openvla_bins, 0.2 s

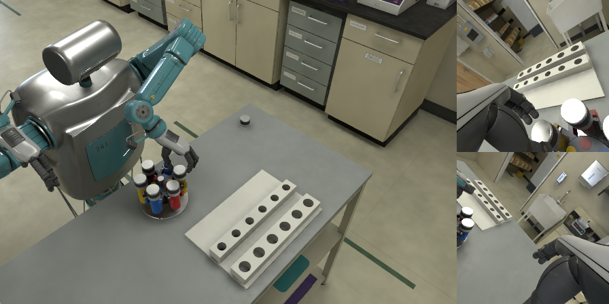R -467 53 931, -1 71 70, 82 40 -41, 96, tips 15 -12 123, 21 106 124, 4 106 125. L -152 47 1180, 0 71 71, -99 -11 11, 41, tips 15 -18 124, 21 -75 125, 4 -75 125. Base. Camera 1016, 1 -71 -70

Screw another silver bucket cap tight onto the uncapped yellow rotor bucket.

128 128 128 128 128 128 255 128 128 128 128 128 128 128 128 128 128 130 130 127 80 80 102 128 126 128 128 130 128 128 130 128 128 128 128
